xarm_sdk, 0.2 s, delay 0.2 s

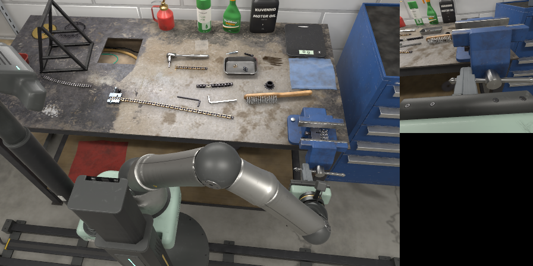R 131 -518 67, 97 -2 -25, -1 -100 1, 0. Base. Camera -382 -278 977, 56 10 -82, 11 -99 -4
arm.set_servo_cartesian([130.9, -518.3, 66.6, 177.5, -75.3, 1.6])
arm.set_gripper_position(0)
base.move(0.0, 0.0, 0.0)

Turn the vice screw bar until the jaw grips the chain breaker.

arm.set_servo_cartesian([131.8, -563.7, -8.7, 180.0, -75.1, -0.1])
arm.set_gripper_position(2)
base.move(0.0, 0.3, 0.0)
